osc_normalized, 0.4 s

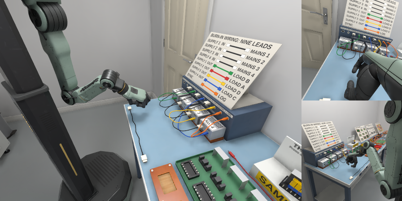R 301 -298 68, 25 22 -94, 63 -78 -1, 15, tips 22 32 129, 23 81 131, 8 53 90, -13 48 79. Base. Camera -209 -826 547, 64 55 -53, 63 -77 -4

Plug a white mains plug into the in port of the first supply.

[-0.140, 0.382, -0.169, -0.002, -0.030, 0.367, 0.73, 0.000, 0.000, 0.000, 0.000, 0.000, 0.000, 0.000, 0.000, 0.000, 0.000, 0.000, 0.000, 0.000, 0.000, 0.000]
